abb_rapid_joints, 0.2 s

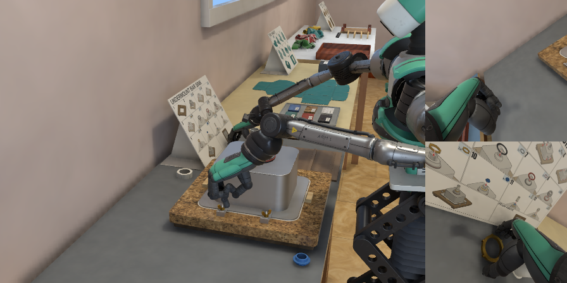R joints 79 50 -110 55 67 -27 52, 613 -469 776, 0 1 -100, 92 -39 0, 80, tips 15 -1 124, 21 94 126, 4 94 125, -13 95 122, -28 96 107. L joints 105 103 -102 124 69 -57 32, 421 415 1003, 1 0 -100, -100 -9 -1, 0, tips 22 -44 81, 17 -48 125, 6 -43 75, -10 -40 66, -22 -38 60. Torso joints 289. Base. Camera 167 1330 1513, 28 -89 -36, -95 -30 0
T_ROB_R: MoveAbsJ [78.5,50.5,-110.2,54.8,67.4,-27.4,51.8], vmax, fine, tool0;
T_ROB_R: g_MoveTo 79.9;
T_ROB_R: Set_thumb [14.6,-0.7,124.3];
T_ROB_R: Set_index [20.9,94.0,125.5];
T_ROB_R: Set_middle [4.3,94.3,125.1];
T_ROB_R: Set_ring [-12.7,94.9,121.6];
T_ROB_R: Set_little [-28.0,96.2,106.6];
T_ROB_L: MoveAbsJ [105.3,102.9,-101.5,124.0,68.9,-57.3,31.8], vmax, fine, tool0;
T_ROB_L: g_MoveTo 0.0;
T_ROB_L: Set_thumb [21.5,-43.7,80.5];
T_ROB_L: Set_index [17.3,-47.8,124.5];
T_ROB_L: Set_middle [5.8,-43.3,74.5];
T_ROB_L: Set_ring [-10.0,-40.5,66.3];
T_ROB_L: Set_little [-22.2,-38.4,59.7];
Set_torso [288.5];
Set_base [0.0,0.0,0.0];

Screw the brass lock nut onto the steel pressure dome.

T_ROB_R: MoveAbsJ [77.9,49.9,-110.1,53.8,67.5,-26.9,51.8], vmax, fine, tool0;
T_ROB_R: g_MoveTo 80.1;
T_ROB_R: Set_thumb [15.3,-1.1,123.7];
T_ROB_R: Set_index [20.9,94.0,126.0];
T_ROB_R: Set_middle [4.3,94.5,125.1];
T_ROB_R: Set_ring [-12.7,94.7,121.7];
T_ROB_R: Set_little [-28.2,96.3,107.1];
T_ROB_L: MoveAbsJ [105.2,102.8,-101.5,123.9,68.8,-57.4,31.9], vmax, fine, tool0;
T_ROB_L: Set_thumb [21.5,-43.7,80.6];
T_ROB_L: Set_index [17.3,-48.0,124.6];
T_ROB_L: Set_middle [5.8,-43.3,74.4];
T_ROB_L: Set_ring [-10.4,-40.2,66.3];
T_ROB_L: Set_little [-22.7,-38.3,60.5];
Set_base [0.0,0.1,0.0];
